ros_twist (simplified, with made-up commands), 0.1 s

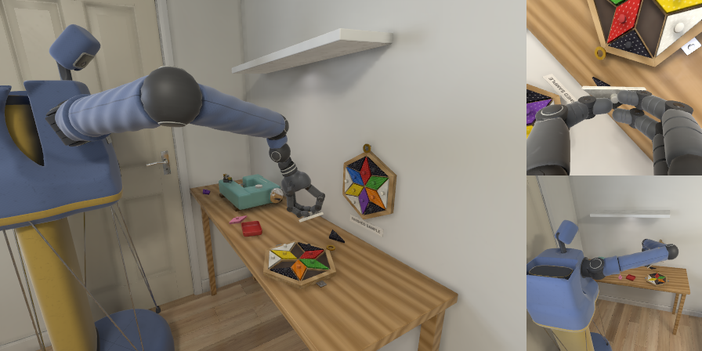R 775 -613 938, 38 -20 -90, -53 75 -39, 3, tips 0 -14 159, 15 14 160, -15 8 159. Base. Camera 162 -1351 1355, 47 84 -27, 87 -50 -4

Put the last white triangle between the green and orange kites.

twist: {linear: {x: -0.157, y: -0.190, z: -0.028}, angular: {x: -0.43, y: 0.30, z: 0.82}}
gripper: {position: 0.000}
thumb: {thumb_x: 0.000, thumb_y: 0.000, thumb_z: 0.000}
index: {index_x: 0.000, index_y: 0.000, index_z: 0.000}
middle: {middle_x: 0.000, middle_y: 0.000, middle_z: 0.000}
cmd_vel: {linear: {x: 0.000, y: 0.000}, angular: {z: 0.00}}
